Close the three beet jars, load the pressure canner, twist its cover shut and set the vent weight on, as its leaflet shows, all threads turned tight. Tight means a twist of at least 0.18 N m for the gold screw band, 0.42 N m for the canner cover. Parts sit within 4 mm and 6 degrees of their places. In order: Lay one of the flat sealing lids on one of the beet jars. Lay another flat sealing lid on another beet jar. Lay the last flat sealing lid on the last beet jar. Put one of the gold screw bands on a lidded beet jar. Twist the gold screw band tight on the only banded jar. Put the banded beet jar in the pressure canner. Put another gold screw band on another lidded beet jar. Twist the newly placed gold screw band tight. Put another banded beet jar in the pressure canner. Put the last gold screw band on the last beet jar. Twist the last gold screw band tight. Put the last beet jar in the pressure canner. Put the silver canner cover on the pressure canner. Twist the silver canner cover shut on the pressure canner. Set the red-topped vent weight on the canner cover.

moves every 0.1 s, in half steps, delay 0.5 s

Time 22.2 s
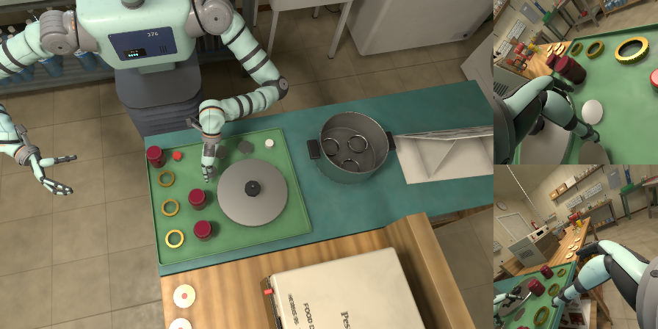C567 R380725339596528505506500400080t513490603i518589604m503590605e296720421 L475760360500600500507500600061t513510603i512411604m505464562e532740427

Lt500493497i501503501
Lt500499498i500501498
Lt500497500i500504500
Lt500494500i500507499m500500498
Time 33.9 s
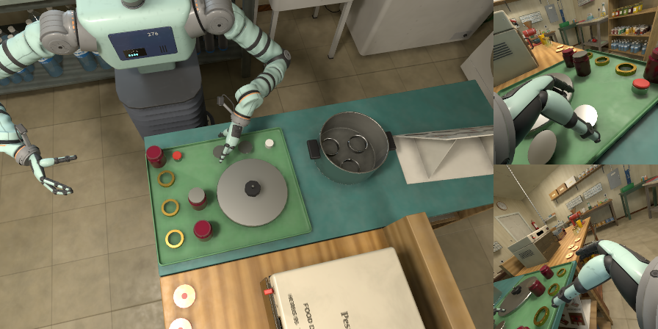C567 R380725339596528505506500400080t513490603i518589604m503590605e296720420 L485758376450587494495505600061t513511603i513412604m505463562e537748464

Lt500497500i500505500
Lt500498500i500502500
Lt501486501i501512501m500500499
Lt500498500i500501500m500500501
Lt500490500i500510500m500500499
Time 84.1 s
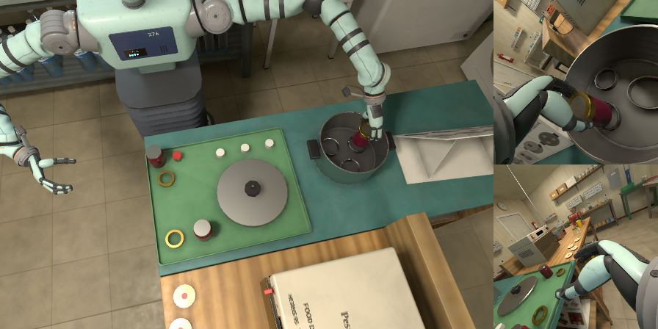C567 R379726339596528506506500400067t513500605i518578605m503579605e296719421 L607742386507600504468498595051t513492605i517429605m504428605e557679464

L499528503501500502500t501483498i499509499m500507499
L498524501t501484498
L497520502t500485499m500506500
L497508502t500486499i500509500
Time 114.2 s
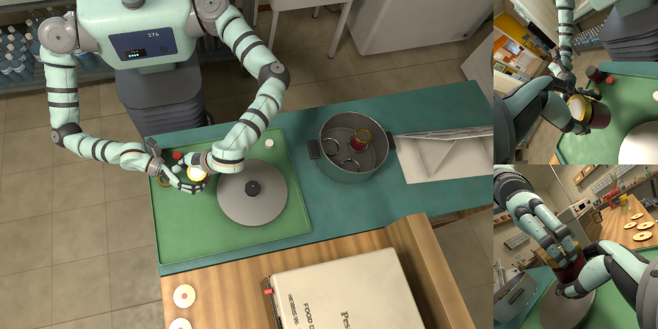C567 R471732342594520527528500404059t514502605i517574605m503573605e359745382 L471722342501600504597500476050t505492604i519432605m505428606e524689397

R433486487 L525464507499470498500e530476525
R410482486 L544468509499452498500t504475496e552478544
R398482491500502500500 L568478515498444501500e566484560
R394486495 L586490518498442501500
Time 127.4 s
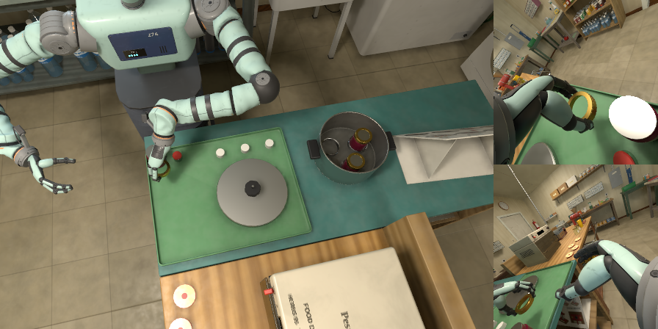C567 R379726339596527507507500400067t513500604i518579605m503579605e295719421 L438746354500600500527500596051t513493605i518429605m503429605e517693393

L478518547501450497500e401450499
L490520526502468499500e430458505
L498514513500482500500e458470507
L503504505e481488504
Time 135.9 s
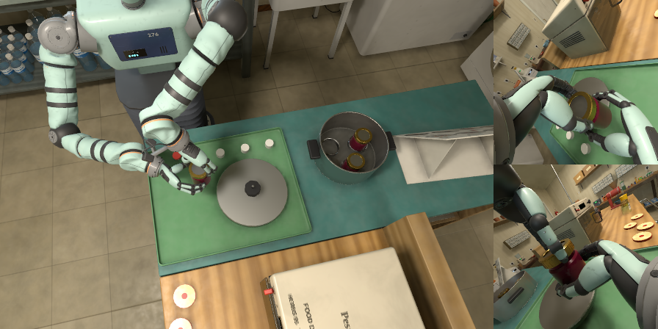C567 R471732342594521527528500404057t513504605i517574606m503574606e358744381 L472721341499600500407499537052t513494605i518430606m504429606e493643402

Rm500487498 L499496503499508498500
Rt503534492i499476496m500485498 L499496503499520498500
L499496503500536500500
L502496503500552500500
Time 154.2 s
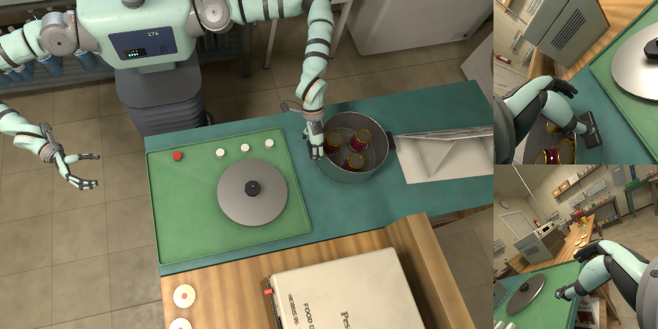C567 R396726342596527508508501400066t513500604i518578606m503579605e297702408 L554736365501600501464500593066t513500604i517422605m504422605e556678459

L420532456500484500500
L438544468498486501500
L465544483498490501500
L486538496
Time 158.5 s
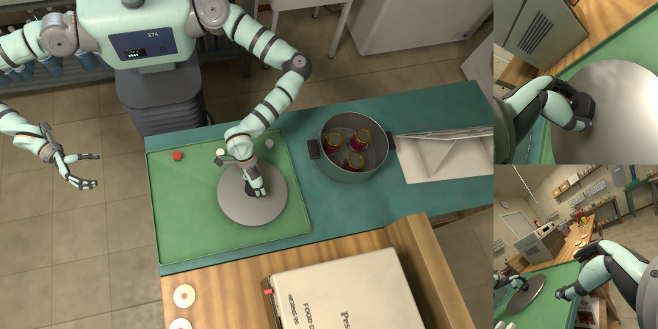C567 R396726342596527508508501400066t513500604i518578606m503579605e297702408 L512761341500600500440500580047t512490604i518431605m503431605e544702418

L545408523500474500500
L561424527500470500500
L575438531500468500500
L585452537502470499500
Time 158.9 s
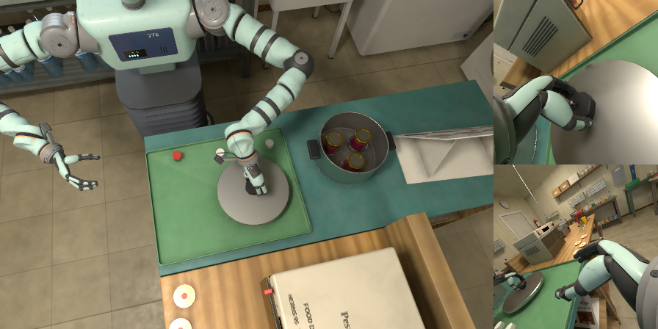C567 R396726342596527508508501400066t513500604i518578606m503579605e297702408 L513753341500600500440500580046t513490605i517431605m503432605e545698419

L590466541502472499500
L590476541499474498500
L590484541499476498500
L592486542502476499500
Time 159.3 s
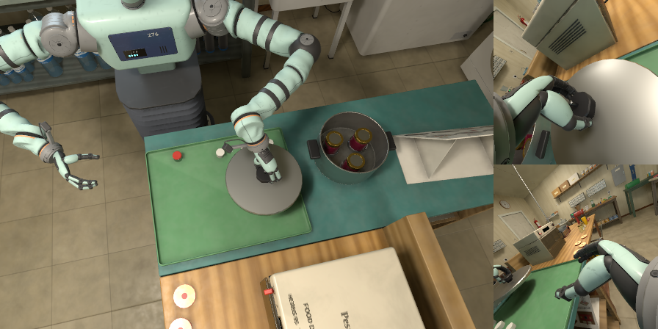C567 R396726342596527508508501400066t513500604i518578606m503579605e297702408 L522735345499600500427500569046t513490605i517431605m503432605e548687424

L592484540502476499500
L590484541500476500500
L588484542499476498500
L588484542499476498500
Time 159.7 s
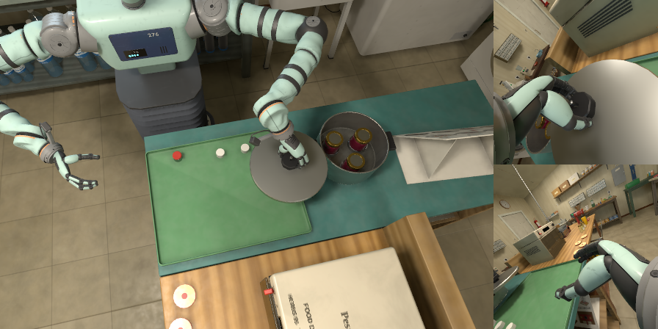C567 R396726342596527508508501400066t513500604i518578606m503579605e297702408 L542728353500600500414500551046t513490605i517431605m503432605e553682435

L589484540500476500500
L589486540502476499500
L587490541501478497500
L575500536499478498500
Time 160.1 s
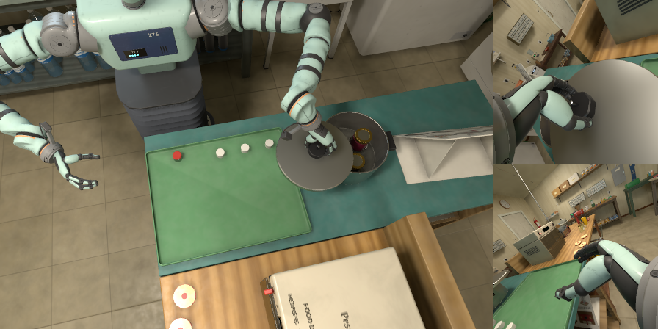C567 R396726342596527508508501400066t513500604i518578606m503579605e297702408 L562727362499600500406499535046t513490605i517431605m503432605e555680445

L558512529499478498500
L533520518499486498500
L512522509501494497500
L502510503
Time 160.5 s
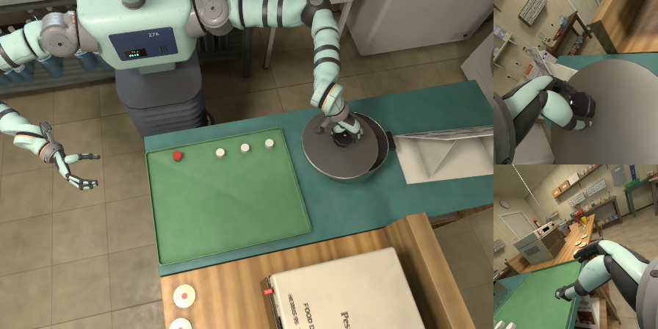C567 R396726342596527508508501400066t513500604i518578606m503579605e297702408 L583725371499600500401499517046t513490605i517431605m503432605e556678450

hold
L495492503
hold
L497494502
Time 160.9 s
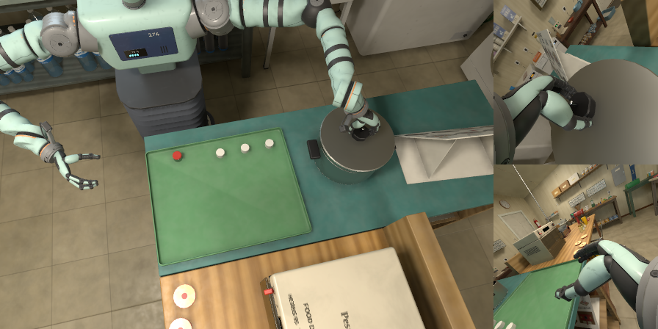C567 R396726342596527508508501400066t513500604i518578606m503579605e297702408 L596729377499600500400499503046t513490605i517431605m503432605e556680451

L495504503
L493514504497498499500
L494518506
L496516505500502500500
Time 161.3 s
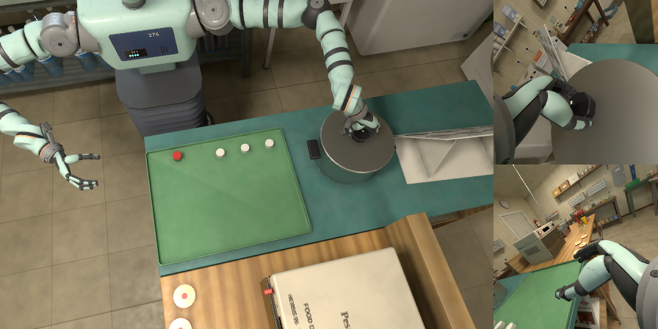C567 R396726342596527508508501400066t513500604i518578606m503579605e297702408 L597731377500600500400500502046t513490605i517431605m503432605e556680451

L497506502500508500500t501466490
L497498502500516500500
L497500502500526500500
L497500502500536500500
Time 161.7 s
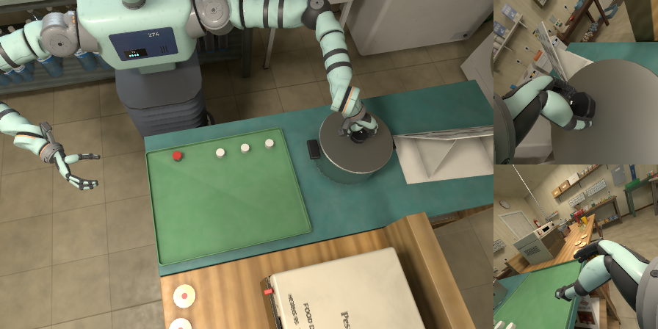C567 R396726342596527508508501400066t513500604i518578606m503579605e297702408 L596734377500600500400500501046t513490605i517431605m503432605e556681451

L497500502500548500500
R499496503 L498500501500556500500
L498500501500558500500
L498500501500560500500
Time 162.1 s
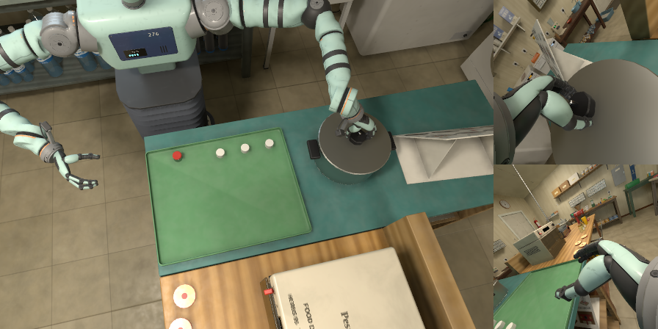C567 R396726342596527508508501400066t513500604i518578606m503579605e297702408 L596736377500600500400500507046t514489604i517430605m503431605e557681452

L498500501500560500500
L498500501500560500500
L498500501500560500500
L498500501500560500500
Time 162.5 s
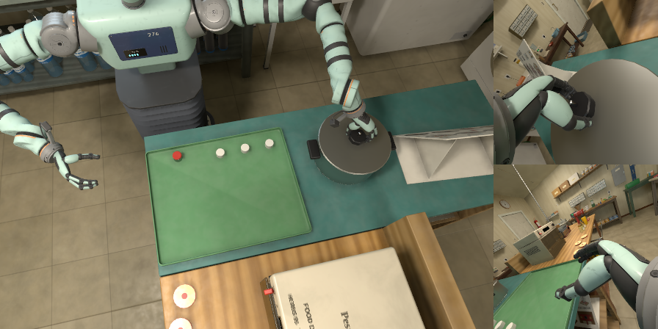C567 R396726342596527508508501400066t513500604i518578606m503579605e297702408 L596737377500600500408501540046t513490604i517431605m503432605e557679459

L498500501500560500500
L498500501500558500500
L497500499501554502500e503518480
L497500499501550502500
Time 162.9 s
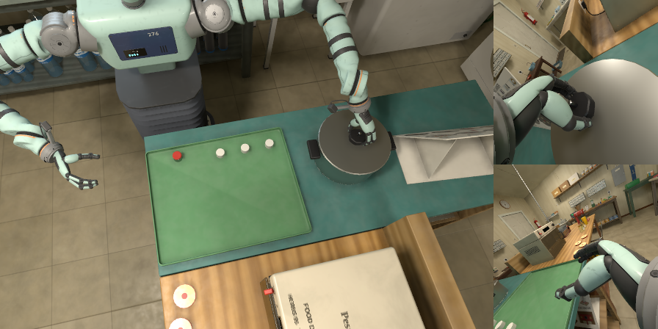C567 R396726342596527508508501400066t513500604i518578606m503579605e297702408 L596737377501600500435500576046t512490604i517431605m503431605e556677463

L496500500498544501500t498466490m502513497
L494498501498538501500
L494498501500532500500
L493500499502526499500t494466490
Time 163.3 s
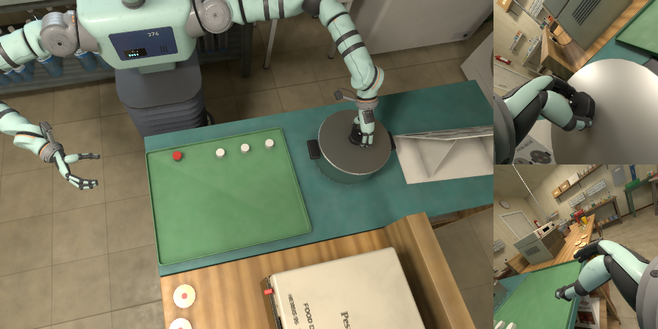C567 R396726342596527508508501400066t513500604i518578606m503579605e297702408 L597737377501600500475500597046t514490604i517431605m502432605e557679462

L493498499500520500500
L494500501501516502500
L494500501501512502500t492465490
hold
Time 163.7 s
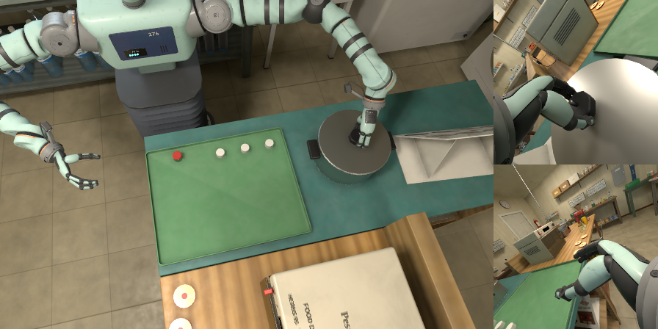C567 R396726342596527508508501400066t513500604i518578606m503579605e297702408 L597737377500600499507501600045t517490604i516431605m502433605e557683458

Lt490465490m503511497
hold
hold
L491498500500508500500t489465489
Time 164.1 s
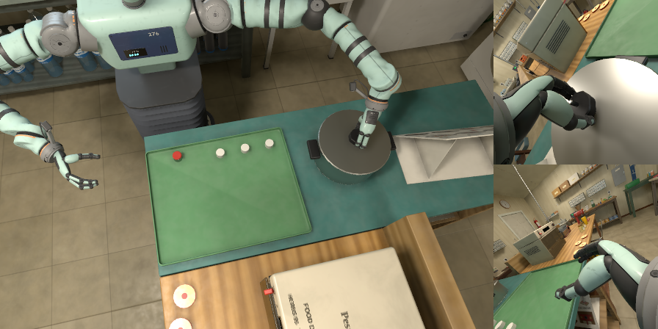C567 R396726342596527508508501400066t513500604i518578606m503579605e297702408 L597737377500600500520500598045t518490604i515431605m502433605e557686455

L491498500500512500500
hold
Lt489465489i502523495
hold
Lt488465489
L497492502500500500500
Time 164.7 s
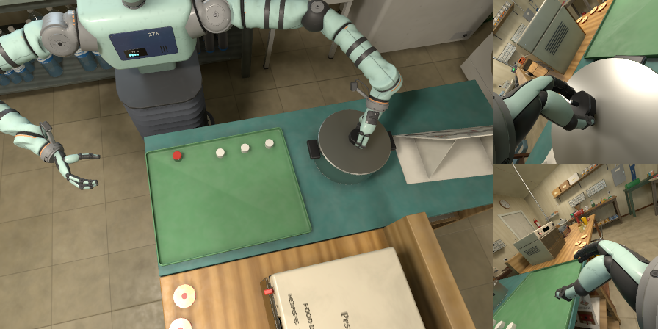C567 R396726342596527508508501400066t513500604i518578606m503579605e297702408 L597737377500600500522500598045t517490604i515431605m503433605e557686454

hold
hold
hold
L497492502500500500500t489465489i502523495
hold
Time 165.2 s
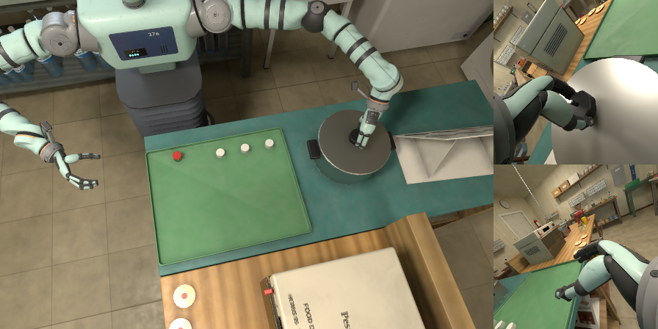C567 R396726342596527508508501400066t513500604i518578606m503579605e297702408 L597737377500600499523500597045t515490604i515431605m503433605e557687454

hold
hold
Lt493466490i500522496m501511498
L493496504t504487498i500510499m500505499
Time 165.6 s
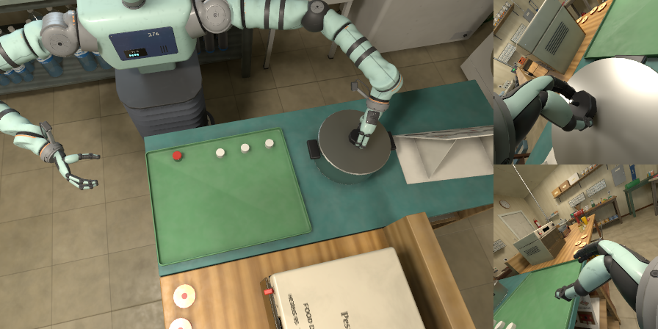C567 R396726342596527508508501400066t513500604i518578606m503579605e297702408 L597737377500600499521500598045t514490604i516431605m504433605e557686454

Lt510507502i499498500m499498500
Lt511508502i499497500m499497500
Lt509508502i499497500m499497500
Lt509505502i500498500m500497500
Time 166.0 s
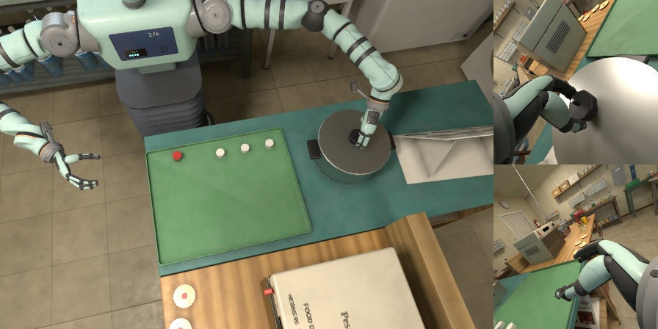C567 R397726342596527508508501400066t513500604i518578606m503579605e297702408 L598737377500600499520500598038t498484602i518432605m505434605e557686454

Lt507505501i500497500m500497500
Lt507510501i501491500m500491500
Lt504507500m500491500
Lt502504500i501496500m500495500
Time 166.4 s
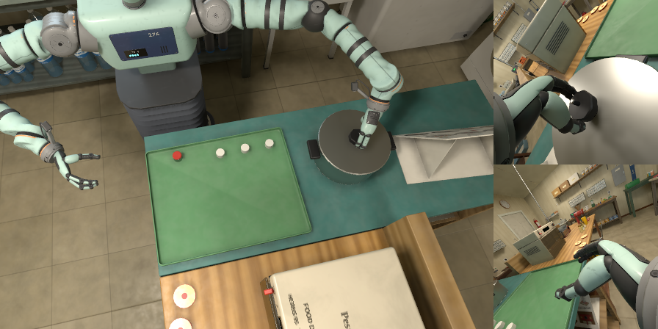C567 R396726342596527508508501400066t513500604i518578606m503579605e297702408 L598737377500600499521501598046t503490603i517429605m504432605e557686454

Lt501500500i500502500
hold
Lt500499500
hold
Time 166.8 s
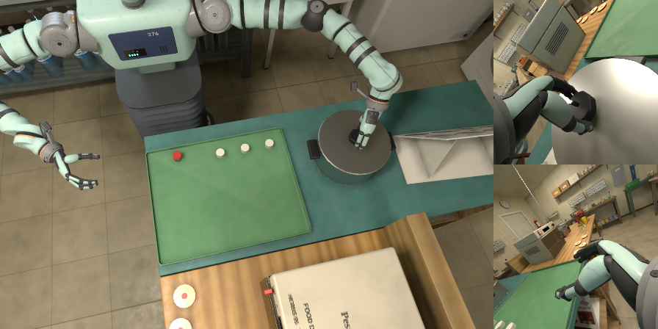C567 R396726342596527508508501400066t513500604i518578606m503579605e297702408 L597737377500600500521500598060t511497604i517423605m504426605e557686454

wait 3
L497496502
hold
L497496502
hold
hold
L492480502
L479462500
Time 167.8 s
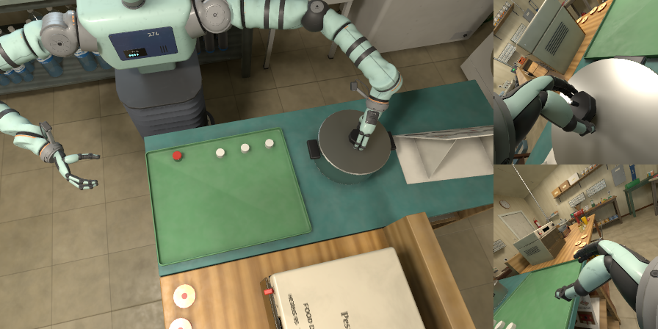C567 R396726342596527508508501400066t513500604i518578606m503579605e297702408 L597737377500600500521500598063t513498604i518423605m504423605e557686454

L450456501500504504500
L418460500501508511500
L398480498503508510500
L389502498503508510500
L387514499501508511500
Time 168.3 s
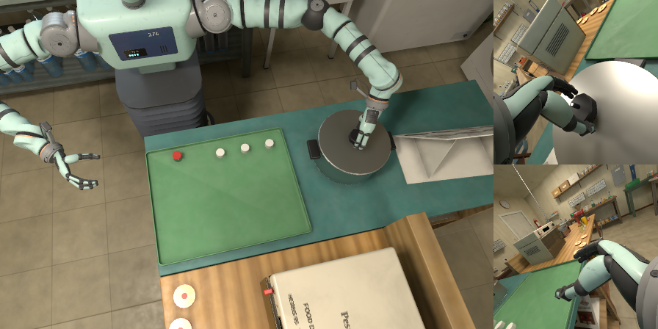C567 R396726342596527508508501400066t513500604i518578606m503579605e297702408 L596734377500600500521500598063t513498604i518423605m504423605e557685455

L384518498501508511500
L384520498503508510500
L386520497503508510500
L386520497501506511500
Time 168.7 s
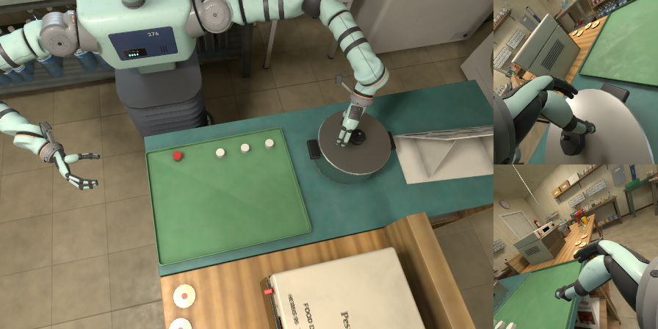C567 R396726342596527508508501400066t513500604i518578606m503579605e297702408 L578729376495600501526500597063t513498604i518423605m504423605e556679462

L386520497501506511500
L387518499504508511500
L387518499503508510500
L386520497503508510500e505524465
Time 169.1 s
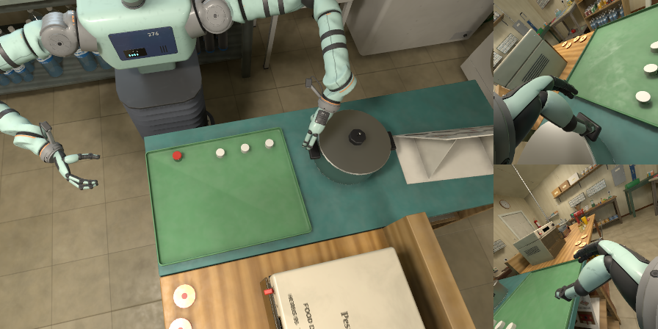C567 R396726342596527508508501400066t513500604i518578606m503579605e297702408 L553734376489599504531500595063t513498604i518423605m504423605e556675466

L386520497503508510500
L386518497503506510500
L387520499503506510500
L387520499502508508500
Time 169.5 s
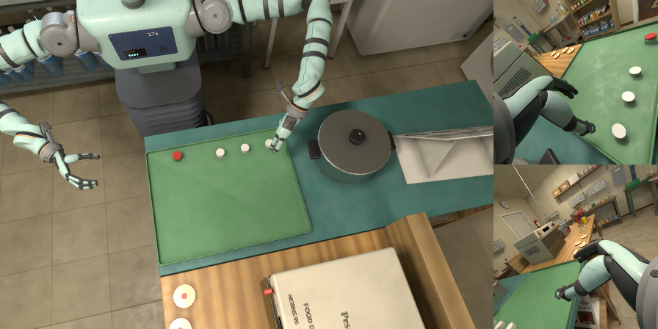C567 R396726342596527508508501400066t513500604i518578606m503579605e297702408 L527739375483598507536500593063t513498604i518423605m504423605e556677463

L390520500502508508500
L389518498503506510500
L389518498505506509500
L389518498504506507500
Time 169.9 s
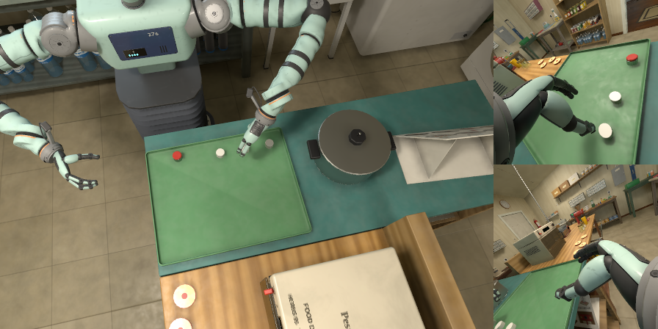C567 R396726342596527508508501400066t513500604i518578606m503579605e297702408 L502744374477597511541500591063t513498604i518423605m504423605e557684454

L390520500502506508500
L394520500502506508500
L405524498502506508500
L434526501501504506500
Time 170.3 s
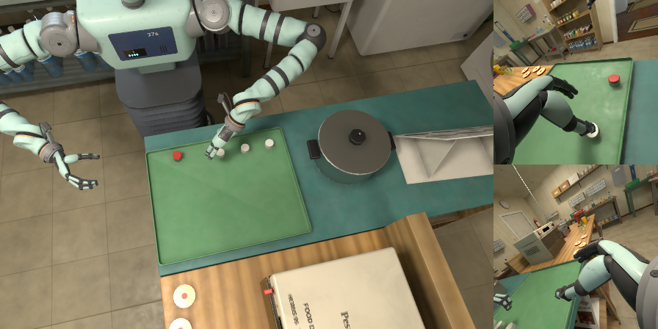C567 R396726342596527508508501400066t513500604i518578606m503579605e297702408 L477749373472595515546500589063t513498604i518423605m504423605e555694439

L464526502502502503500
L488516502
hold
L504498503498500501500
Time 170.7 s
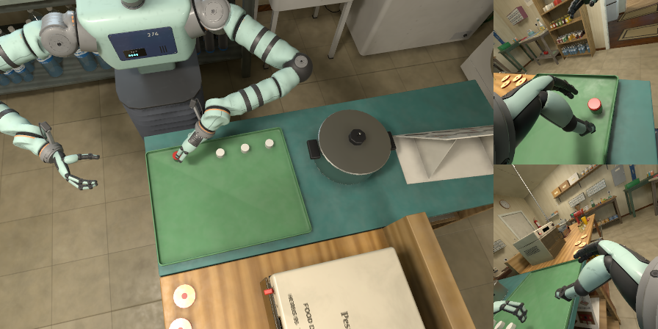C567 R396726342596527508508501400066t513500604i518578606m503579605e297702408 L453754373468593519551500586063t513498604i518423605m504423605e546706421

L503498501
hold
L501500502t500496500i500503500m500503500
L504512503t500494500i500509500m500508500
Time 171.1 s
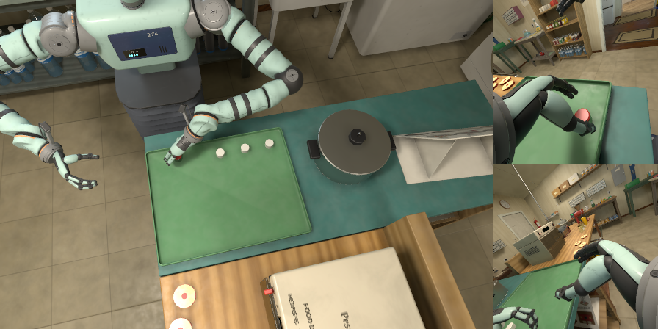C567 R396726342596527508508501400066t513500604i518578606m503579605e297702408 L445758372466592521552499585063t513498604i518423605m504423605e539713415

L508526502501500502500i500505500m500510500
L508530502t500494500i500505500m500505500
L504526503t500495500i500504500m500504500
L501516502t500499500i500501500m500501500
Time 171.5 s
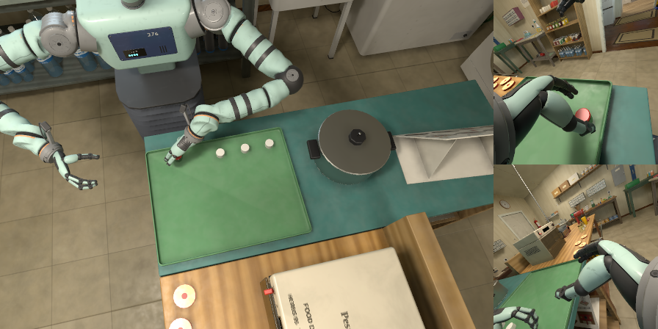C567 R396726342596527508508501400066t513500604i518578606m503579605e297702408 L446759372466592521552500585063t513498604i518423605m504423605e540714416

Lt500491499i500506499m500504499
Lt500499500i500502500m499501500
Lt500492500i500506500m500503500
Lt500502500i500499500m500499500
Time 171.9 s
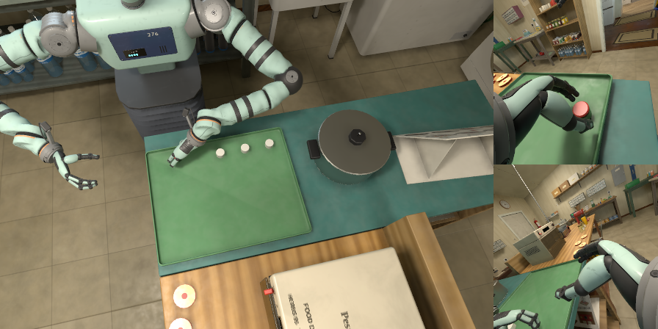C567 R396726342596527508508501400066t513500604i518578606m503579605e297702408 L447764372465591521552500585049t513492604i517430605m504431605e540717417

Li500499500
L504496503t500503500
L504498503
hold
